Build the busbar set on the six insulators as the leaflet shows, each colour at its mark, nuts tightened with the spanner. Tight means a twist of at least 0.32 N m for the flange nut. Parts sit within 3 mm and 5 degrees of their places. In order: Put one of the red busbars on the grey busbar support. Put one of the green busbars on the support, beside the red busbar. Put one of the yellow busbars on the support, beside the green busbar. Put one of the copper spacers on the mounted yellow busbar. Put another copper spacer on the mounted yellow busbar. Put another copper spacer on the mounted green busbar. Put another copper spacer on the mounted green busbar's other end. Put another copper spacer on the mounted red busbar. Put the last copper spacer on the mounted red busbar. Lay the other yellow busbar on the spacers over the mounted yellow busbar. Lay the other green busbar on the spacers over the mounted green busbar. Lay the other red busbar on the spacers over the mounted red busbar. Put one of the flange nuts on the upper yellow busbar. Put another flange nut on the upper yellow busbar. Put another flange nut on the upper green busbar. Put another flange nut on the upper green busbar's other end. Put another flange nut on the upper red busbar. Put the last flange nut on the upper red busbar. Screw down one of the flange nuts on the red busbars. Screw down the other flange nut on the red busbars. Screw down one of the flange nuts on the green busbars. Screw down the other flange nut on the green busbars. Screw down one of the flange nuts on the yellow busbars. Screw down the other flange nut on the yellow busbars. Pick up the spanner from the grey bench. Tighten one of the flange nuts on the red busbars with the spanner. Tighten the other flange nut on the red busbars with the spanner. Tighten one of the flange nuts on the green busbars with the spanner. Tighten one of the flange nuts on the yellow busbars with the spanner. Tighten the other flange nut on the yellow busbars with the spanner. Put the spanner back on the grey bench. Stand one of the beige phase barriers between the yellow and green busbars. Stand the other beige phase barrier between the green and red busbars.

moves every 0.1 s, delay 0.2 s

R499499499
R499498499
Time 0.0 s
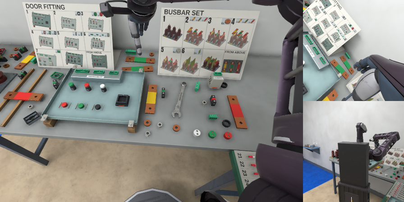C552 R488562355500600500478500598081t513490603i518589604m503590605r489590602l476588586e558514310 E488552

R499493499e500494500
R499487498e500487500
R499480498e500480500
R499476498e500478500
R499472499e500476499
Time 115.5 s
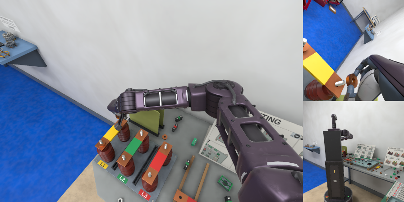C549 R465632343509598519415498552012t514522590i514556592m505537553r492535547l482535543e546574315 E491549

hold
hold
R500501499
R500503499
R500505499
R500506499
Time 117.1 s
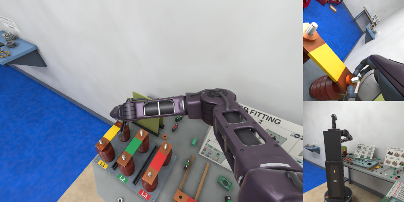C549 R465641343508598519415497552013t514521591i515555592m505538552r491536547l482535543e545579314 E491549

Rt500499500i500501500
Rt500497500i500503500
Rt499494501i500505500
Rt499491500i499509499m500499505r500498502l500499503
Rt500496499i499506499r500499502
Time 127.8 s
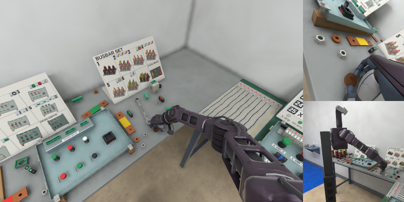C549 R506678355500600500407500536012t514521591i515555592m505537558r492533551l483533547e556598301 E491549

R499488499t500506497m500500497r500500498l500500498
R500482499t501505498i501495499r500501498
R499471499t500504499m500501498r500501498l500501498e519478509
R498460500t500501502i500499503m500500508r500500506l500499505
R496453502500501500500t500501502i500498503
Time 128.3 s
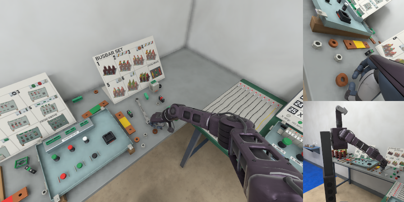C549 R505670355500600500407500536001t515528588i516547589m505537554r492534549l482534544e562592303 E491549

R496467501t500502502i500497502
Rt500504501i500496500
Rt500505500
Rt500505500
R500502496t500492500i499512500
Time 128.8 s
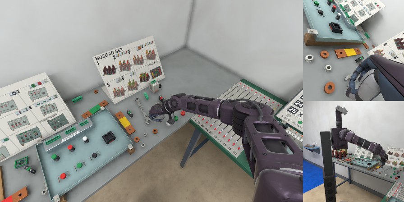C549 R504658355500600500407500537000t515532591i516543592m505537562r492534555l482532550e567583306 E491549

R503508490t499482501i498519500
R506515486t499483500i498518500
R506521487t499489499i498511499
R503522492
R500521496
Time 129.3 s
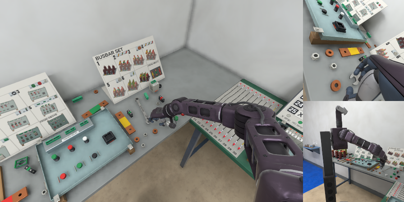C549 R507664351500600500407500537022t514515591i513564591m505537562r492534555l482532550e568586304 E491549

R499517498
R499510498
hold
hold
R495504501
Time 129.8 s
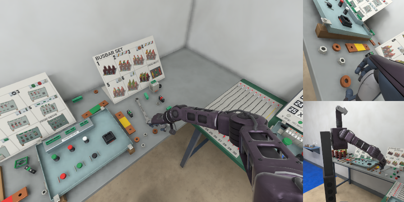C549 R507670350500600500407500537024t513514590i513565591m505537562r492534555l482532550e566591302 E491549

R492509502500499500500
R492513501
R496514500
R498514498
R500513498
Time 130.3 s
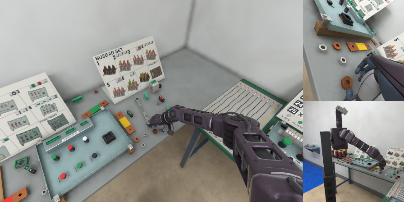C549 R505675351500600500407500536024t513514590i513565591m505537562r492534555l482532550e561595301 E491549

R499509499
hold
R499500499
hold
hold
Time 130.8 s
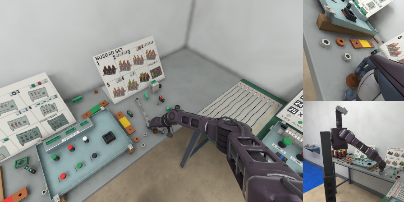C549 R504679351500600500407500536024t513514590i513565591m505537562r492534555l482532550e559597300 E491549

Rt500504500i500495500
hold
Ri500495500
Rt501502500i501495500
Ri500495500
Rt500503500i500495500
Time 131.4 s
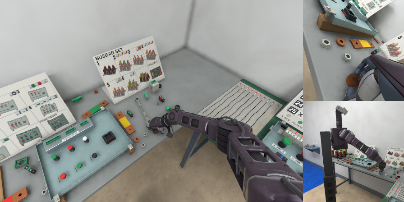C549 R504679351500600500407500536017t513518590i514559591m505537562r492534555l482532550e559597300 E491549

Rt499500500i500499500
Rt500502499i501498499
Rt500504499i501496498m500500497r500500498l501501498
Rt501506498i501494497
Rr500500497
